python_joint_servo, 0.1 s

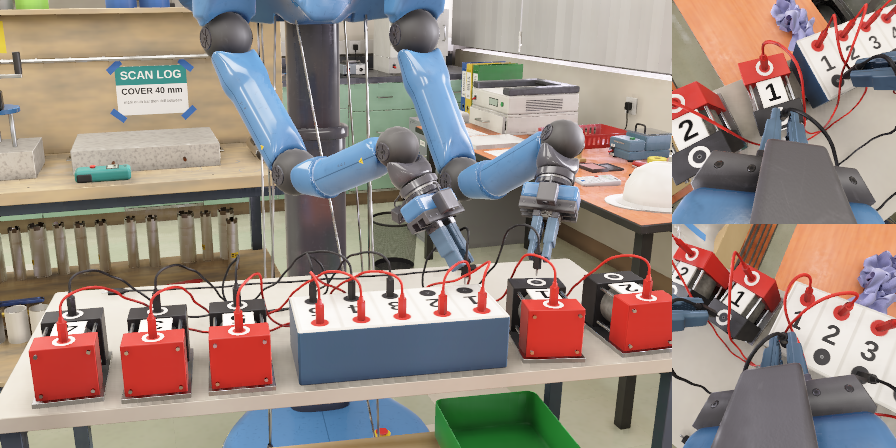R joints -30 37 76 3 -74 -4, 676 147 979, 52 37 -77, 57 -82 0, 13. L joints 19 28 94 31 -94 -44, 663 293 979, 53 -37 -77, -58 -82 0, 13. Torso joints 657. Base. Camera 1793 -228 1399, -95 14 -29, 15 99 -1
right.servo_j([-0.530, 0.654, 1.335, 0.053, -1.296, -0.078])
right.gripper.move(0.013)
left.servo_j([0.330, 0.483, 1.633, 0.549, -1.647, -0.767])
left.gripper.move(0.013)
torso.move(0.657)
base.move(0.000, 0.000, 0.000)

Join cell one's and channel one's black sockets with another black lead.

right.servo_j([-0.525, 0.648, 1.345, 0.058, -1.297, -0.081])
right.gripper.move(0.000)
left.servo_j([0.329, 0.483, 1.630, 0.548, -1.643, -0.769])
left.gripper.move(0.000)
